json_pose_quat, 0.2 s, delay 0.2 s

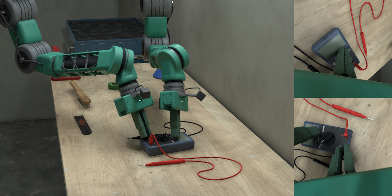R 407 105 37, 37 26 -89, 58 -82 0, 8. L 422 189 32, 44 -7 -90, 70 -60 39, 0. Camera 1702 -193 609, -92 21 -32, 22 97 0
{"right": {"position": [0.407, 0.105, 0.037], "rotation": [0.072, -0.927, -0.293, -0.223], "gripper": 0.008}, "left": {"position": [0.422, 0.189, 0.032], "rotation": [0.130, 0.876, 0.426, 0.188], "gripper": 0.000}}

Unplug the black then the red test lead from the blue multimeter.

{"right": {"position": [0.406, 0.103, 0.047], "rotation": [0.071, -0.927, -0.293, -0.223], "gripper": 0.000}, "left": {"position": [0.413, 0.190, 0.010], "rotation": [0.120, 0.879, 0.427, 0.177]}}
